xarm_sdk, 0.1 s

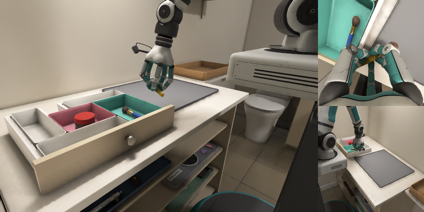R 427 207 904, 9 16 -98, -45 -87 -19, 21, tips 0 -15 142, 15 -10 143, 11 17 144, -11 17 144, -15 -10 143. Base. Camera -16 703 1103, 59 -71 -38, -76 -65 4
arm.set_servo_cartesian([427.1, 207.1, 903.9, -169.1, -0.4, -27.7])
arm.set_gripper_position(115)
arm.move_thumb(0.0, -15.3, 141.6)
arm.move_index(14.9, -9.6, 142.9)
arm.move_middle(11.4, 16.7, 144.2)
arm.move_ring(-11.5, 17.1, 144.2)
arm.move_little(-14.7, -9.9, 142.6)
base.move(0.0, 0.0, 0.0)

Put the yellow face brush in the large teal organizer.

arm.set_servo_cartesian([429.5, 261.2, 904.2, -166.0, 0.0, -16.2])
arm.set_gripper_position(36)
arm.move_thumb(0.0, -15.1, 141.6)
arm.move_index(10.0, -3.3, 139.7)
arm.move_middle(6.0, 8.3, 139.8)
arm.move_ring(-5.7, 7.6, 138.7)
arm.move_little(-9.9, -3.1, 139.4)
base.move(0.1, 0.0, 0.0)
